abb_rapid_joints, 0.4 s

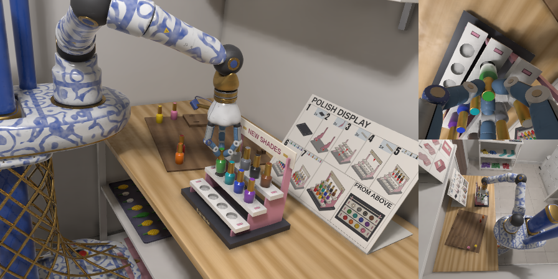R joints -78 -61 -109 103 -62 63 -10, 344 -379 158, 7 1 -100, 100 0 7, 10, tips 0 -13 145, 12 7 145, -11 6 145. Torso joints 588. Base. Camera -201 -1143 626, 50 76 -42, 86 -51 10
MoveAbsJ [-78.3,-60.8,-109.5,103.1,-62.5,63.1,-9.7], vmax, fine, tool0;
g_MoveTo 9.6;
Set_thumb [0.0,-12.8,145.2];
Set_index [11.5,6.8,145.2];
Set_middle [-10.6,6.0,145.5];
Set_torso [587.6];
Set_base [0.0,0.0,0.0];

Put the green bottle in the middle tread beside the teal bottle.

MoveAbsJ [-78.8,-61.7,-110.6,103.4,-63.6,62.1,-9.2], vmax, fine, tool0;
g_MoveTo 15.6;
Set_thumb [0.0,9.0,132.2];
Set_index [-16.2,-9.1,124.3];
Set_middle [16.5,-10.8,124.4];
Set_base [0.1,0.0,0.0];
